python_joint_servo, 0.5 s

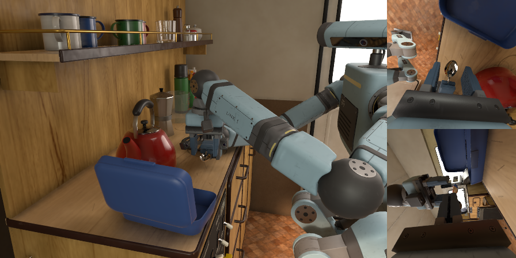R joints 57 -16 -63 64 -60 26 -160, 564 368 898, -1 99 10, -3 10 -99, 3. L joints 72 63 -55 104 87 -110 -46, 556 435 921, 0 0 -100, 100 9 0, 46. Torso joints 96. Camera 381 1182 1212, 26 -92 -29, -96 -27 0
right.servo_j([0.997, -0.271, -1.095, 1.113, -1.043, 0.446, -2.797])
right.gripper.move(0.003)
left.servo_j([1.254, 1.101, -0.962, 1.821, 1.510, -1.920, -0.811])
left.gripper.move(0.046)
torso.move(0.096)

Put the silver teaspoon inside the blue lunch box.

right.servo_j([0.997, -0.270, -1.096, 1.113, -1.042, 0.446, -2.798])
right.gripper.move(0.000)
left.servo_j([1.267, 1.125, -1.036, 1.833, 1.514, -1.850, -0.800])
left.gripper.move(0.000)
